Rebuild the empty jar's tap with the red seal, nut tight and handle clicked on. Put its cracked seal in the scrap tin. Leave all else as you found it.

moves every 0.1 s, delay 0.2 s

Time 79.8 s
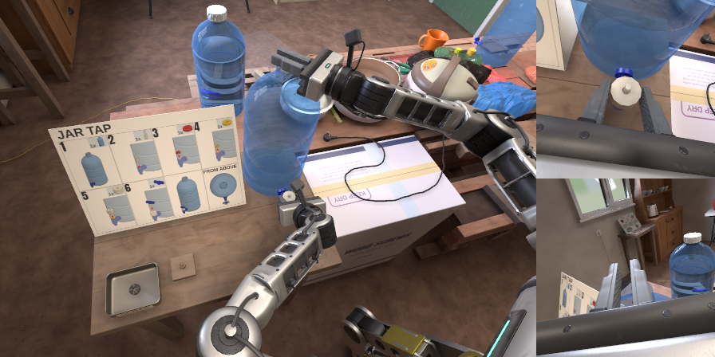C556 R510588386415501552552500585013e627604355 L528672349481564574597500525038e496616255

L498503515499499500500
L497502519
L497502518
L495501511
L494501503
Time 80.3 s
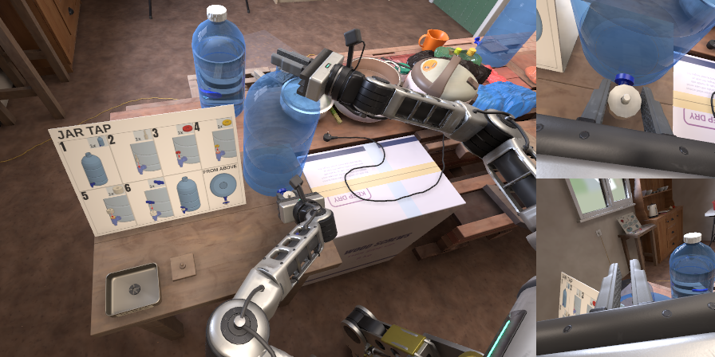C556 R510588386415501552552500585013e627604355 L526674355477565573596501530039e499617259

L496501493
L501502486
L502502482500499500500
L503502483
L504502491
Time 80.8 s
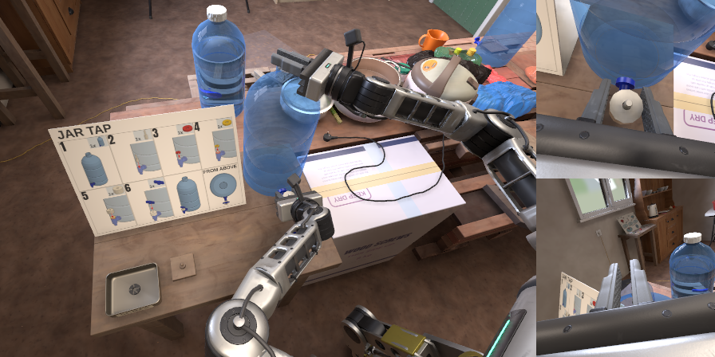C556 R510588386415501552552500585013e627604355 L526673352478564573596500529039e497617256

L504502500
L502502510
L498502517
L497501521
L496501520
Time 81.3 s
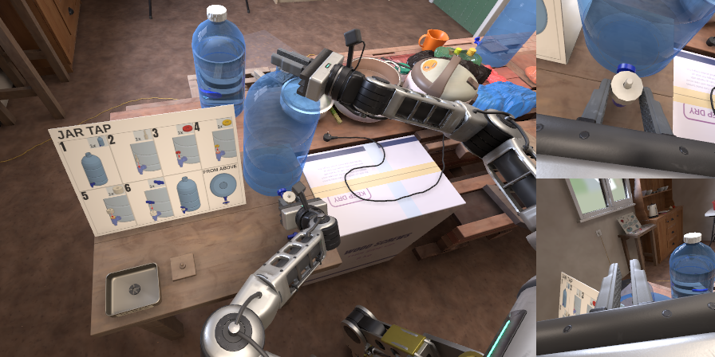C556 R510588386415501552552500585013e627604355 L528674350477564573595500530039e498617257

L495501513
L494501503
L496502493
L501502486
L502502482
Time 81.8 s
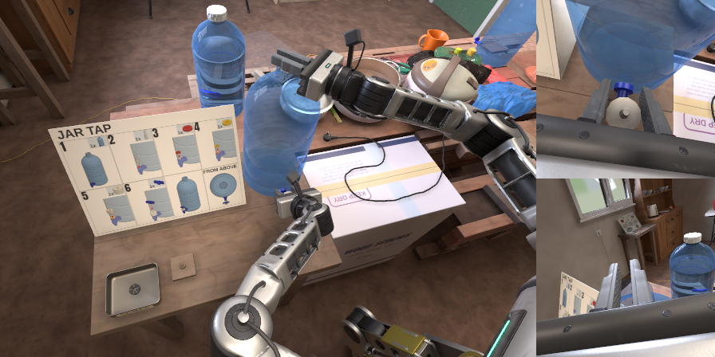C556 R510588386415501552552500585013e627604355 L525674355478564573596500529039e498617258

L503502483
L504503490
L505503500
L503502510
L498501517
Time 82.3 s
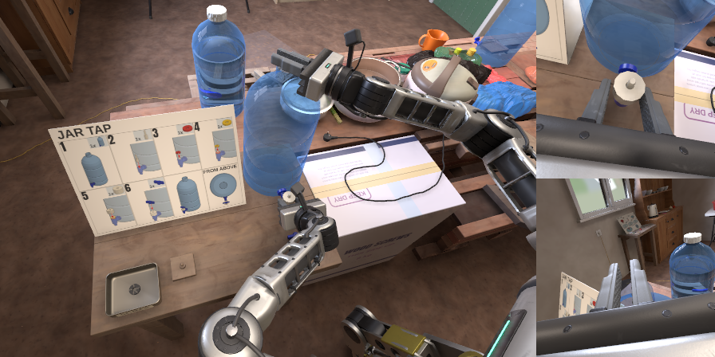C556 R510588386415501552552500585013e627604355 L528674348477564573595500530038e496618256

L497501521
L496501520
L495501513
L494501503
L497502493
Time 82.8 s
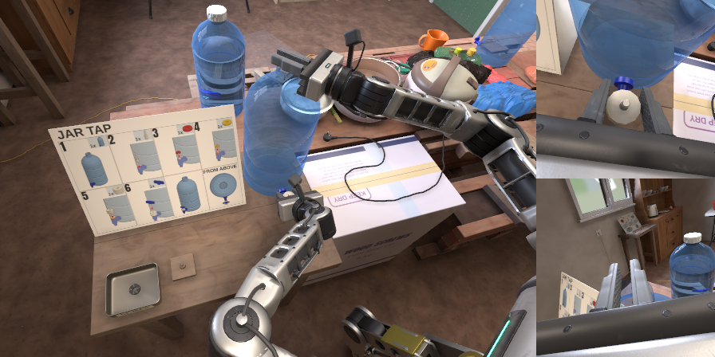C556 R510588386415501552552500585013e627604355 L526674356477565573595500530038e499617259

L501502486
L502502482
L503502483
L504502491
L505503500
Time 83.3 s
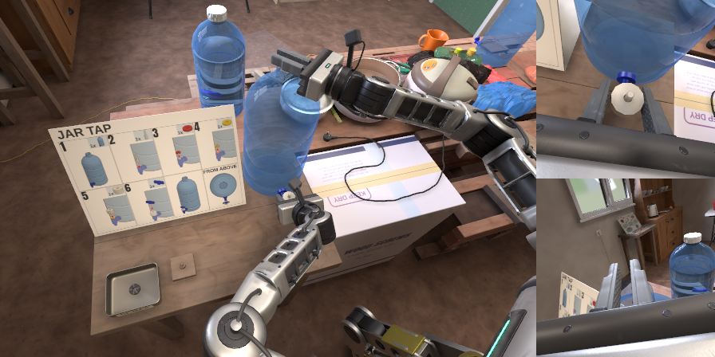C556 R510588386415501552552500585013e627604355 L527674350478564573596500529039e496618255

L502502510
L498502517
L497501521
L497501519
L495501512
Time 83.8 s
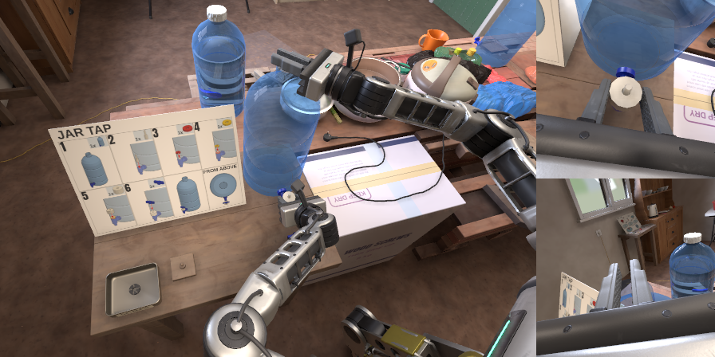C556 R510588386415501552552500585013e627604355 L527674352477565573595500530039e499618258

L494502503
L496502493
L501502486
L503502483e492498492
L504502483e493497493
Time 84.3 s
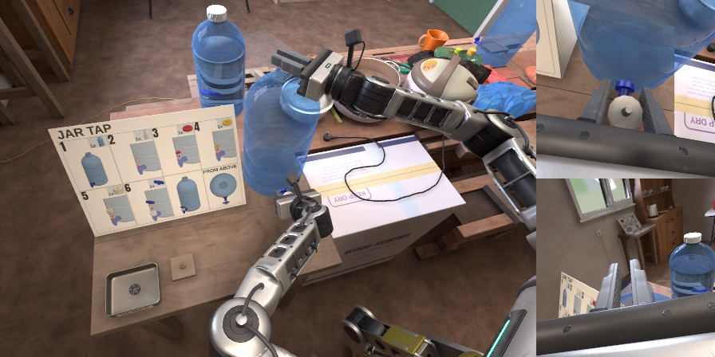C556 R510588386415501552552500585013e627604355 L526674354478564573596500529039e498618257

L502502490
hold
hold
L501502503
L503502506
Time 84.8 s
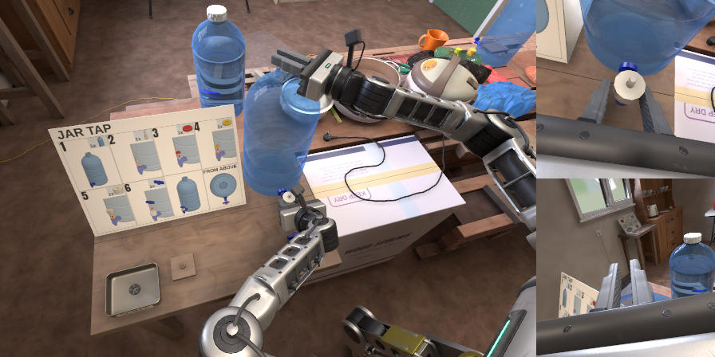C556 R510588386415501552552500585013e627604355 L528674348477564573596500530038e496617255

L501502512
L497501517
L497501519
L497501518
L495501511
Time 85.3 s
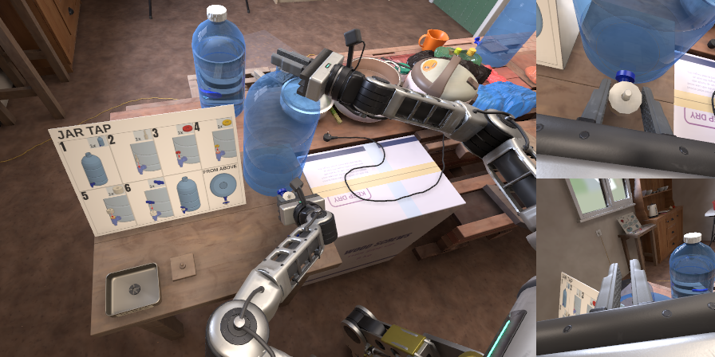C556 R510588386415501552552500585013e627604355 L526674354477565573595500530039e499617259

L494501502
L496501493
L501502486
L502502482
L503502483
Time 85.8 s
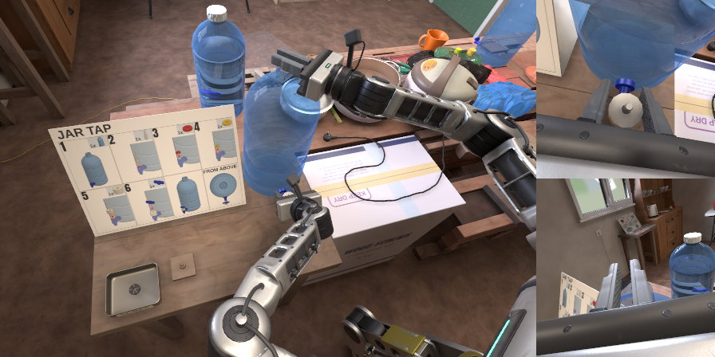C556 R510588386415501552552500585013e627604355 L526674353478564573596500529039e498617257

L504502490
L504502500
L502502510
L498502517
L496502520
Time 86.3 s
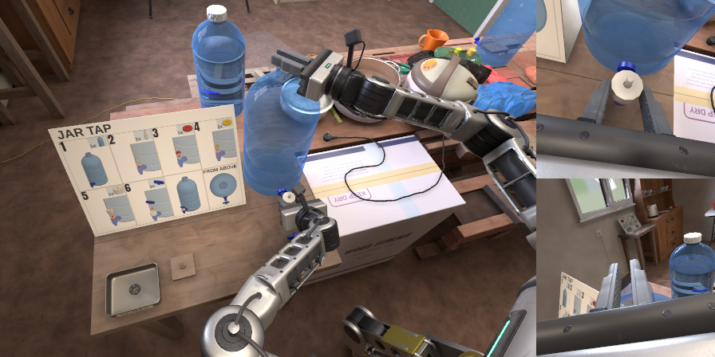C556 R510588386415501552552500585013e627604355 L528674350477564573595500530039e497617256

L496501520
L495501512
L494501503
L496502493
L501502486
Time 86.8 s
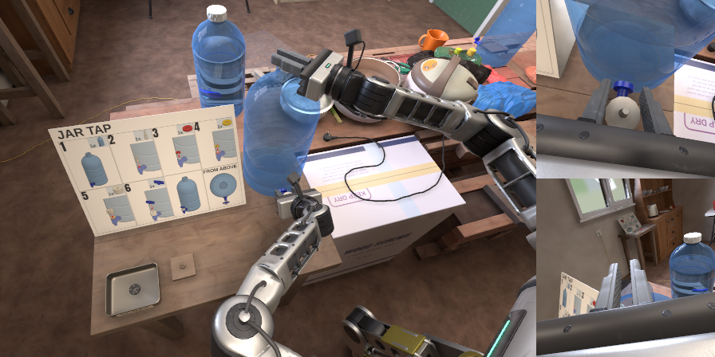C556 R510588386415501552552500585013e627604355 L525674356477565573596500529039e499617259

L502502482
L502502483
L504503490
L505503500
L502502510
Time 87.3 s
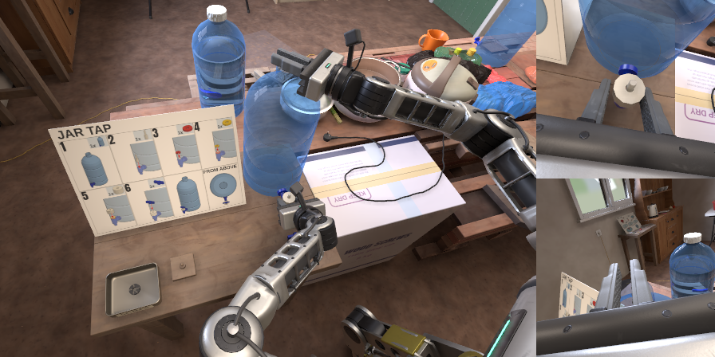C556 R510588386415501552552500585013e627604355 L528674348477564573596500530038e496618255

L498502517
L497501521
L497501520
L495501512
L494501503
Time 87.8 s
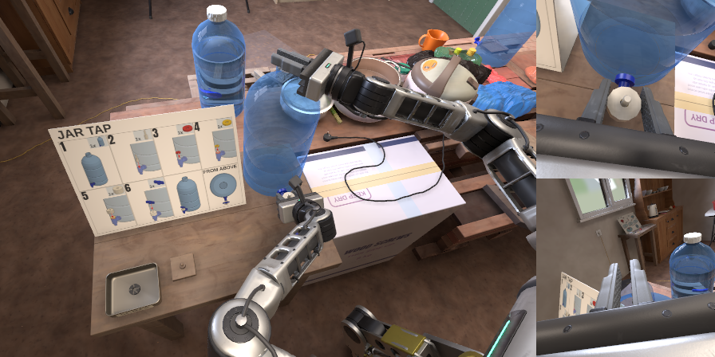C556 R510588386415501552552500585013e627604355 L526675355477565573595500530039e500618259

L496501493
L501502486
L503502482
L504502483
L502502490
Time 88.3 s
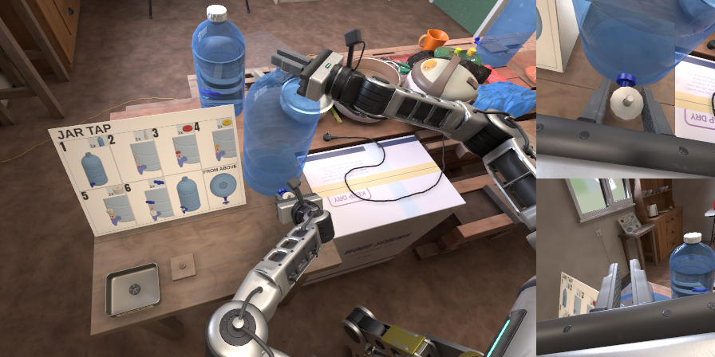C556 R510588386415501552552500585013e627604355 L527675351478564573596500529039e497618256

hold
hold
hold
L499501501500493500506
L498500502500485500500
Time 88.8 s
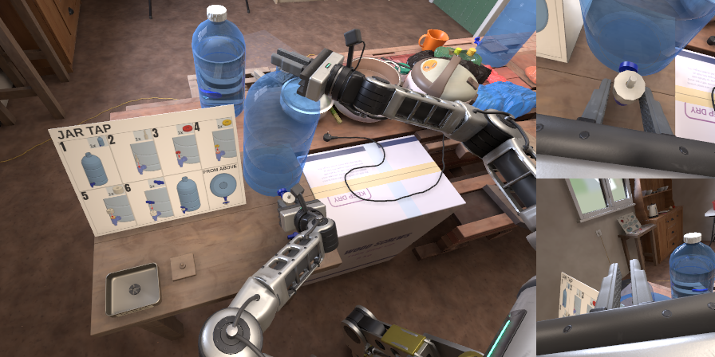C556 R510588386415501552552500585013e627604355 L527675348477564573596500530038e496618255

L498499503499480500500
L499499504499477500500
L499498504500475500500
L498498503500476500500
L499499502500482500500
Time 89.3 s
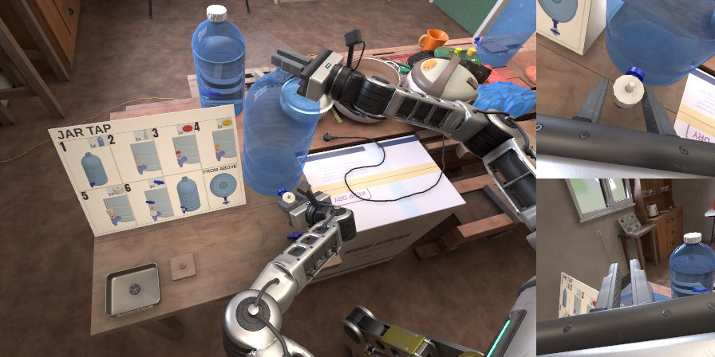C556 R510588386415501552552500585013e627604355 L527673349452565559577500563044e506621264

L499500501500488500500
L499501501500494500500
L500501502500498500460
L499502502499500500460
L499502501499500500460
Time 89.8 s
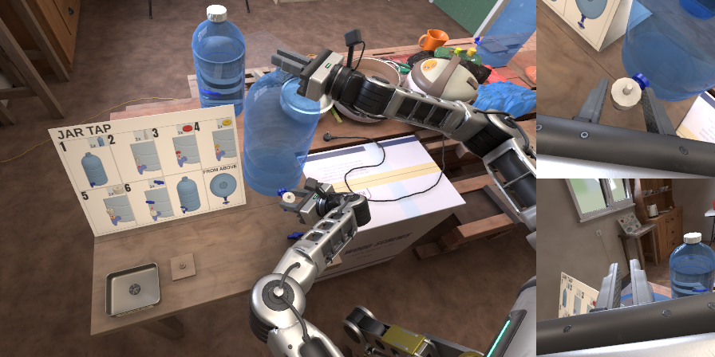C556 R510588386415501552552500585013e627604355 L527672349440564548563500578043e513623269

L499502501500500500490
L499502501500501500490
L499502502499504500490
L499502502499509500500
L500502502500516500500e482494490
L500502502500520500500
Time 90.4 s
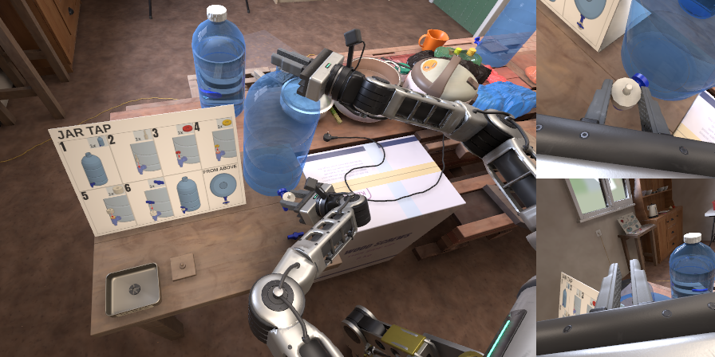C556 R510588386415501552552500585013e627604355 L527672349443564551566500575034e511622268

L500502502499522500500
L500502502499523500500
L500502502499523500500
L500502502499523500500
L500502502499523500500
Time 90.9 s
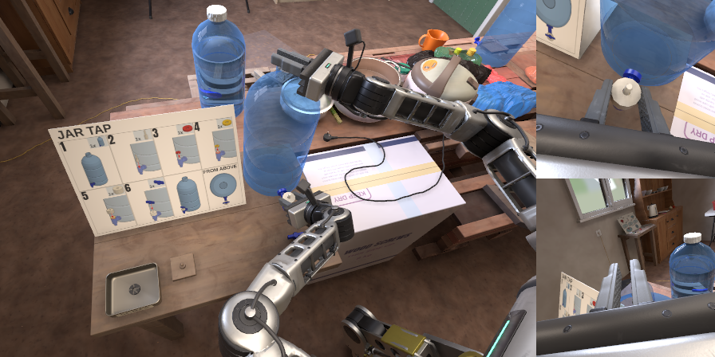C556 R510588386415501552552500585013e627604355 L527672349467564569590500543034e499618258

L500502502499522500500
L500502502499522500500
L500502501499522500500
L500502501499517500500
L499502501500510500500
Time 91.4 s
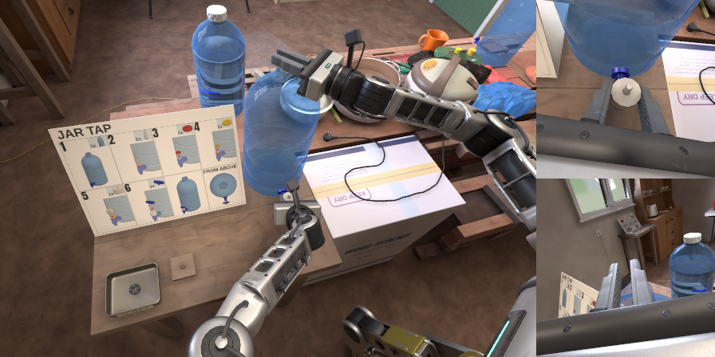C556 R510588386415501552552500585013e627604355 L528672350500564577600500500034e491612250

L499502502500505500500
hold
hold
L499502502499500500510
hold
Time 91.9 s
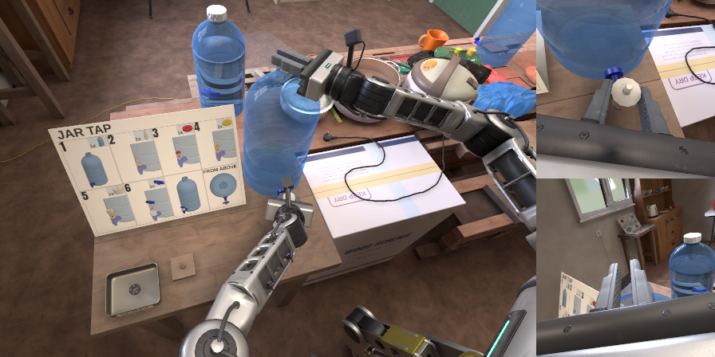C556 R510588386415501552552500585013e627604355 L528672350511564576599500486034e491609250

hold
L499501501
L499501501500499500500
L499502501500494500500
L499502502500488500500
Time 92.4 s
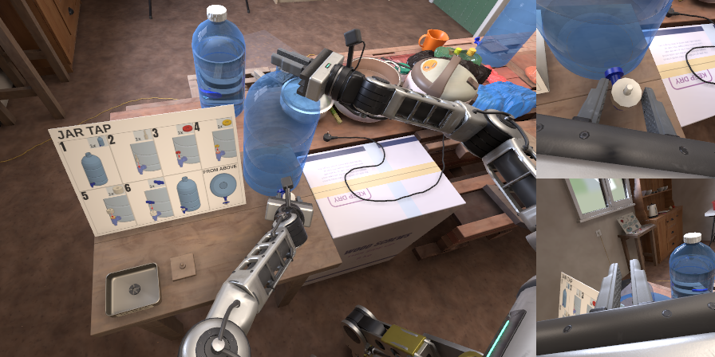C556 R510588386415501552552500585013e627604355 L528672350511565576599500486044e491608250

L499502502500482500500
L498501502500478500500
L498501501500477500500
L498502501500477500500
L498502501500477500500
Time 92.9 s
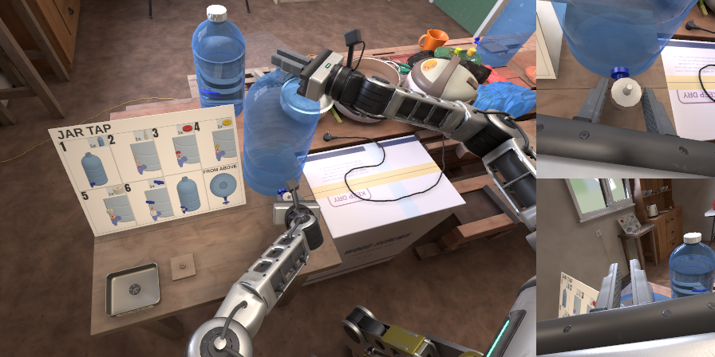C556 R510588386415501552552500585013e627604355 L527672350487564575599500516044e494617253

L498501501500477500500e519504519
L498502501499477500500
L498502501499477500500
L499502500500478500500
L499501500500479500500
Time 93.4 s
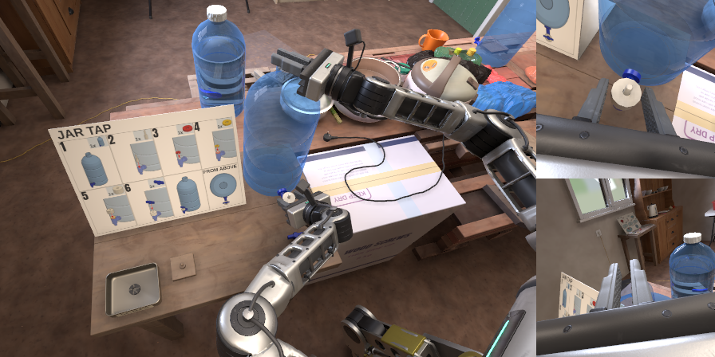C556 R510588386415501552552500585013e627604355 L527673349457565563582500557044e505621264

L498502501499484500500
L498502501499490500500
L499502501
L500502502500499500460
L499502502500500500460
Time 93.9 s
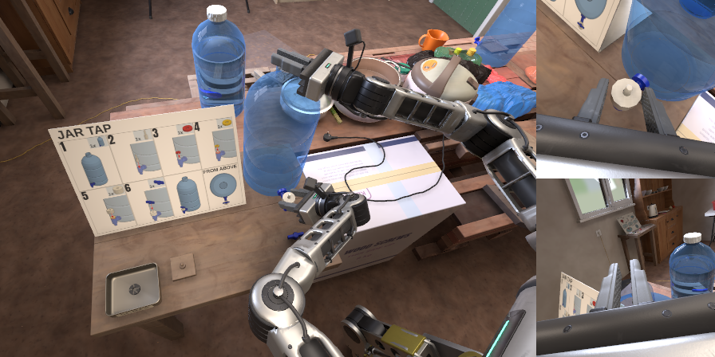C556 R510588386415501552552500585013e627604355 L527673349440565547562500578044e513623270

L499501501500500500490
L499501501500500500490
L499502502500501500490
L499502502500504500500
L500502502500508500500
L500502502500514500500
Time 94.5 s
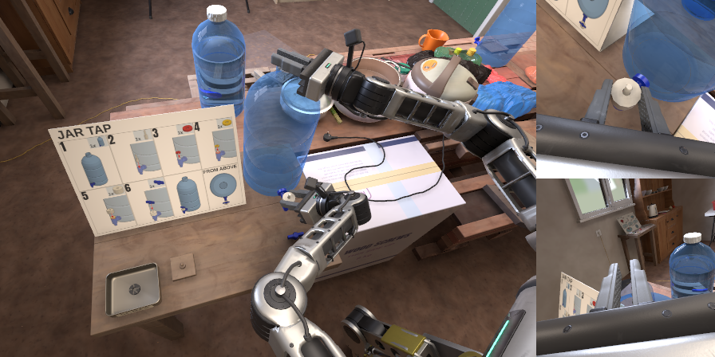C556 R510588386415501552552500585013e627604355 L527673349440565548563500578034e513623269

L500502502500519500500
L500501502500521500500
L500501502500521500500
L500501502500521500500
L500501502500521500500
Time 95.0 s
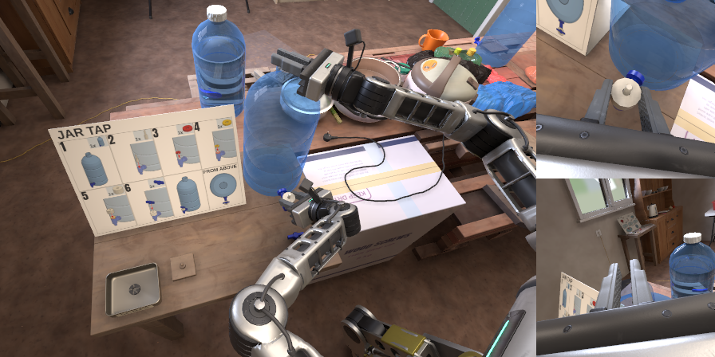C556 R510588386415501552552500585013e627604355 L527673349458565564584500554034e502620261

L500501502500521500500
L500501502500520500500
L500502501500516500500
L500502501500511500500
L500501501500506500500
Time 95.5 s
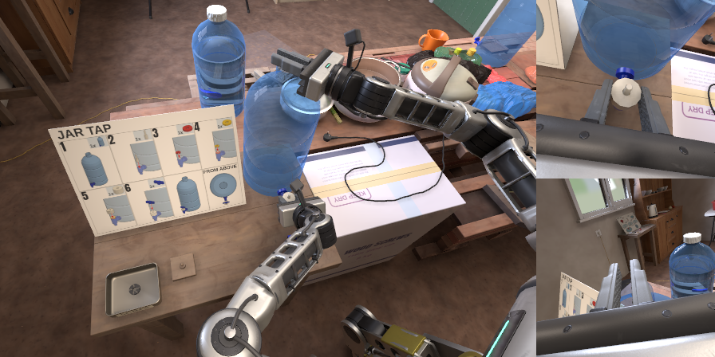C556 R510588386415501552552500585013e627605355 L528673350485564575598500520034e494616253

hold
hold
L499502501499502500514
hold
L499501502
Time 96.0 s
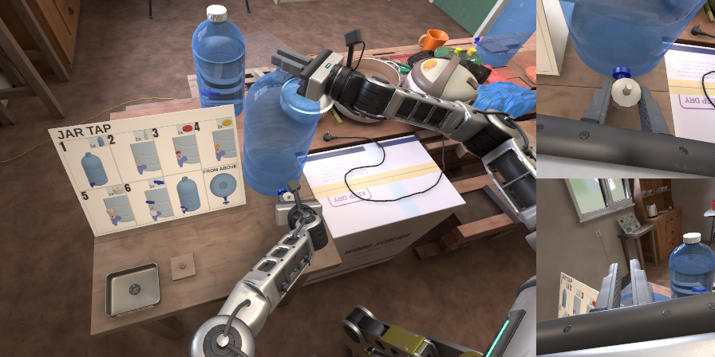C556 R510588386415501552552500585013e627605355 L528673350489564576599500514035e493616252

hold
L500501496
L501500486
L503503474500498499514
L507509463500495500500
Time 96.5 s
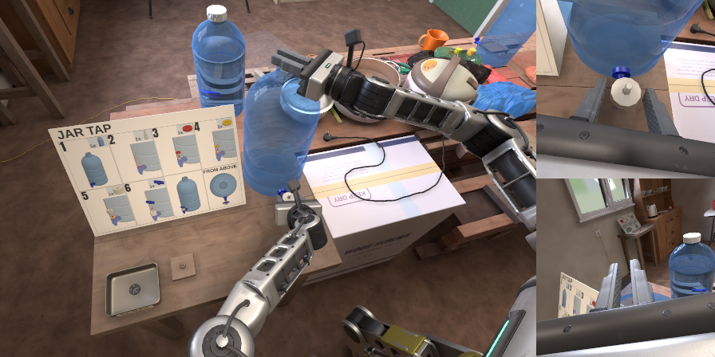C556 R510588386415501552552500585013e627605355 L528672348490565576599501512048e492615250

L510515461500492500500
L511517467500490500500
L510516476500491500500
L507512486499494500500
L504507493499496500500
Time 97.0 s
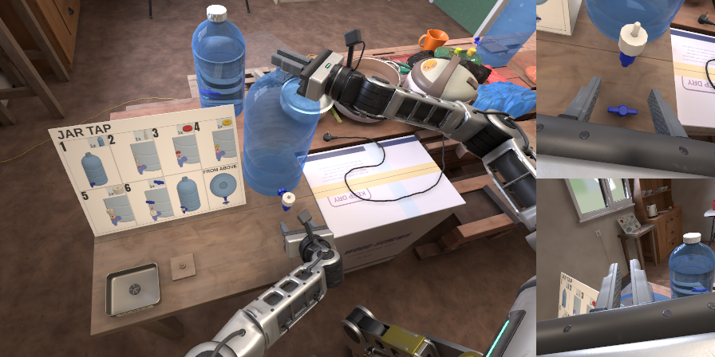C556 R510588386415501552552500585013e627605355 L534678329481564574597500525062e490624244

L501504498
hold
hold
hold
hold
L498507507
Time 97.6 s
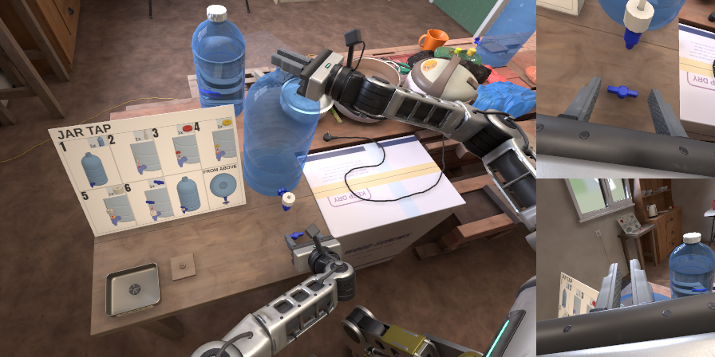C556 R510588386415501552552500585013e627604355 L535680326477565573596500529062e491626245

L497513512
L497518511
L498521507
L499517504
L499511502
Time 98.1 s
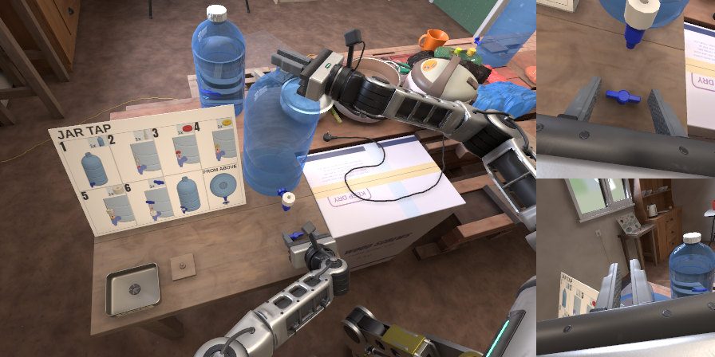C556 R510588386415501552552500585013e627604355 L534687330477565573596500529062e494629246

L499506501
hold
hold
L500502501500500499460
L500502501500500499460
L499501501500501500460
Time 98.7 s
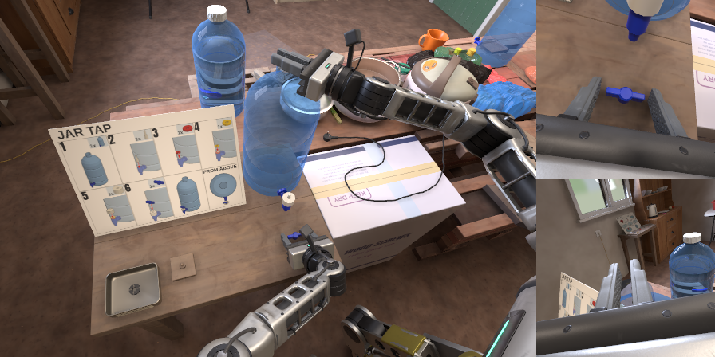C556 R510588386415501552552500585013e627604355 L534690330477565573596500529062e494631246

L499501501500500500490
L499501501500500500490
L500502501499500500490
hold
hold
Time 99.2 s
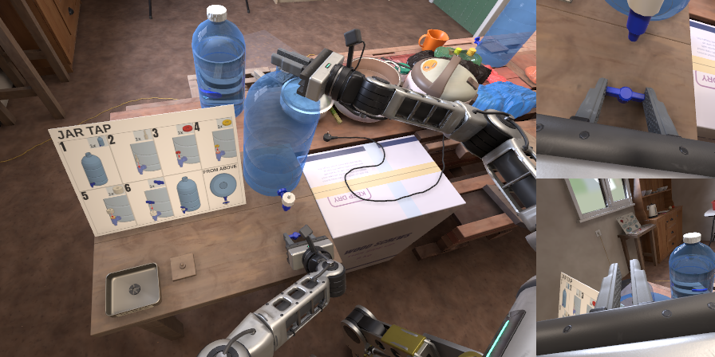C556 R510588386415501552552500585013e627604355 L534690330478564573596500529047e494631246

hold
hold
L499492502
L499481502
L498469505
L497460508
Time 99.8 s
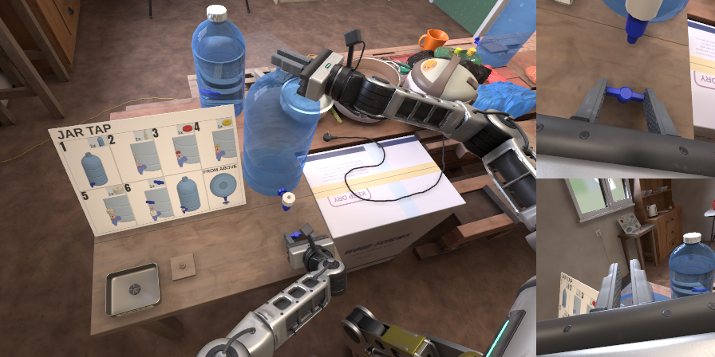C556 R510588386415501552552500585013e627604355 L534685330478565573596500529047e493628246

L496457511
L495459514
L493470521
L492484525
L493494522
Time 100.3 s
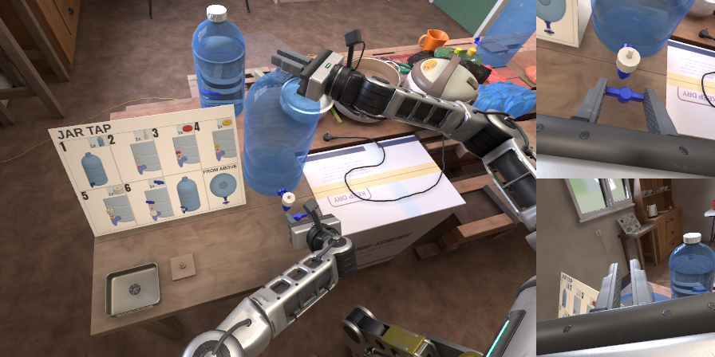C556 R510588386415501552552500585013e627605355 L532664336478565573596500529047e491616249

L495499516
L497501509
hold
hold
hold
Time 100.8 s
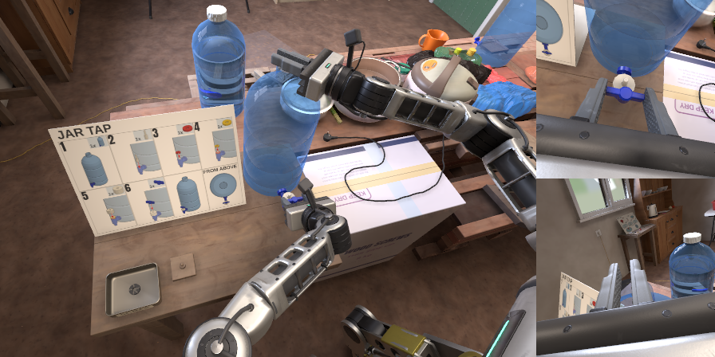C556 R510588386415501552552500585013e627604355 L530662343478565573596500529047e493614252

hold
L497503508
L495503515
L495503517
L496503515
L497505509
L499506505
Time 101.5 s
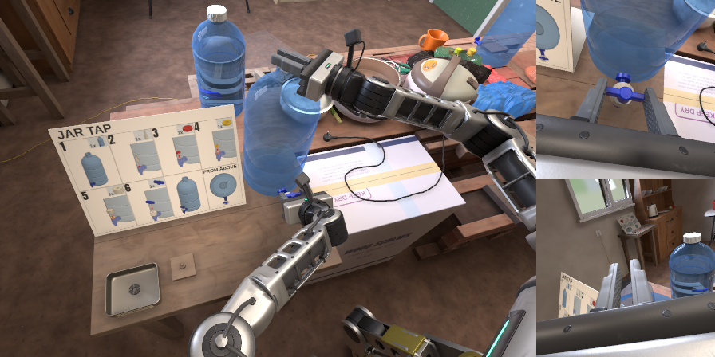C556 R510588386415501552552500585013e627604355 L528662348478565573596500529047e495614254

L499509502
L499510501
L499507501
hold
L499502502
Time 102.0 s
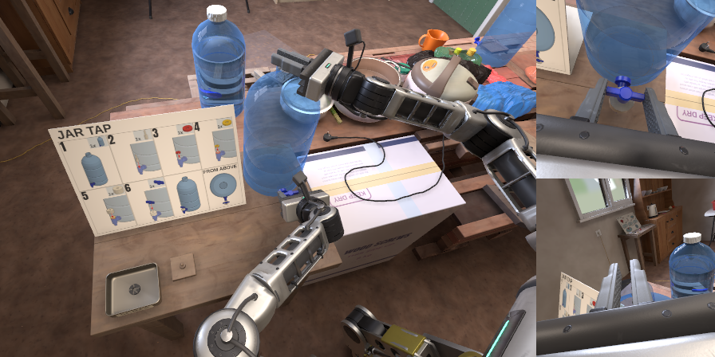C556 R510588386415501552552500585013e627604355 L527666349478565573596500529047e495616255

L499502502500500500500
hold
L499502501
hold
L499504501
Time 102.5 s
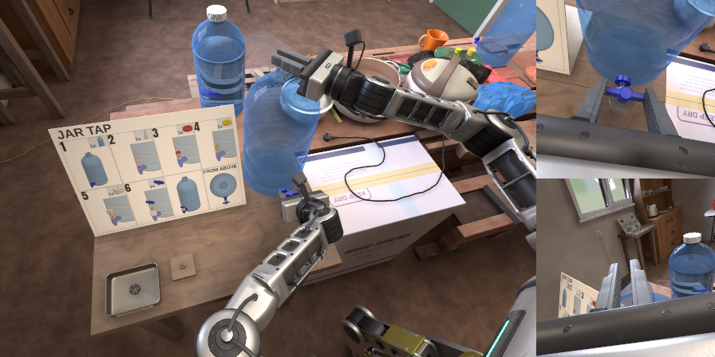C556 R510588386415501552552500585013e627604355 L528666350478564573596500529047e495616255

L499505502
L499507501
L498509501
L498512501
L498514501
